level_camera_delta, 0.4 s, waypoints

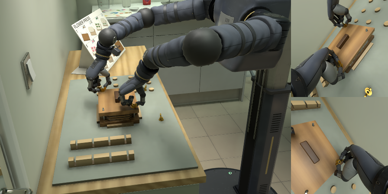R -198 560 1165, 22 97 14, -83 26 -49, 9, tips 17 30 107, 18 64 108, 7 43 74, -10 40 66, -21 39 59. L -63 561 1014, 9 100 -2, 97 -9 -23, 9, tips 18 -30 106, 18 -64 108, 6 -43 74, -10 -40 66, -21 -39 59. Base. Camera 635, -1 46 89, 100 3 0

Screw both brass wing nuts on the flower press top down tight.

R500502499496563514499t501500500i499499500m500500500r500500499l500500500 L498501500505564509499t499500500i500501499m500500500r500500500l500500500 B500500500
